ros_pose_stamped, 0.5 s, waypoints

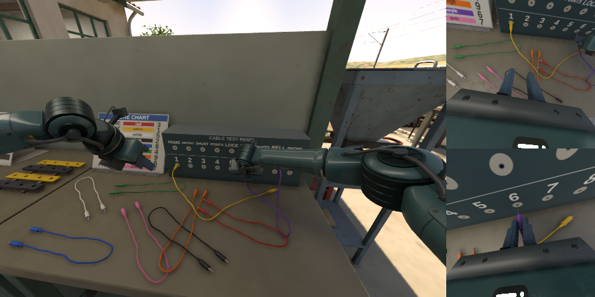R 675 -17 83, 65 -2 -76, -1 -100 2, 11. L 477 280 227, 59 -11 -80, -18 -98 0, 26. Base. Camera 121 11 466, 90 11 -43, 12 -99 0
right_pose: {position: {x: 0.6750, y: -0.0174, z: 0.0833}, orientation: {x: 0.938, y: -0.004, z: 0.347, w: 0.010}}
right_gripper: {position: 0.0106}
left_pose: {position: {x: 0.4770, y: 0.2800, z: 0.2273}, orientation: {x: 0.944, y: -0.083, z: 0.317, w: 0.029}}
left_gripper: {position: 0.0262}
base: {forward: 0.0000, left: 0.0000, turn_left: 0.000}

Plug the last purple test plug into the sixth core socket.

right_pose: {position: {x: 0.6883, y: -0.0178, z: 0.0830}, orientation: {x: 0.937, y: -0.004, z: 0.348, w: 0.010}}
right_gripper: {position: 0.0001}
left_pose: {position: {x: 0.4770, y: 0.2800, z: 0.2272}, orientation: {x: 0.944, y: -0.083, z: 0.317, w: 0.030}}
